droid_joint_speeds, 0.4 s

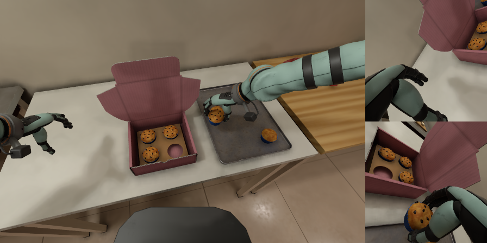R joints 105 60 -120 111 96 -17 12, 455 -116 123, 0 -1 -100, 48 88 0, 52, tips 12 6 105, 20 70 105, 5 70 105. L joints -20 85 20 140 82 -72 61, 337 345 175, 0 0 -100, -99 13 0, 70, tips 13 2 104, 18 -80 105, 4 -81 105. Torso joints 302. Base. Head 0 50. Camera 104 1 572, 59 0 -81, 0 -100 0

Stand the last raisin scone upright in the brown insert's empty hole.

[-0.26, -0.37, 0.56, 0.32, -1.24, -0.72, 1.84, 0.54, 0.000, 0.000, 0.000, 0.000, 0.000, 0.000, 0.000, 0.000, 0.000, -0.01, 0.00, 0.01, 0.00, 0.01, 0.00, 0.00, 0.13, 0.000, 0.000, 0.000, 0.000, 0.000, 0.000, 0.000, 0.000, 0.000, -0.001, 0.000, 0.000, 0.000, 0.00, 0.00]
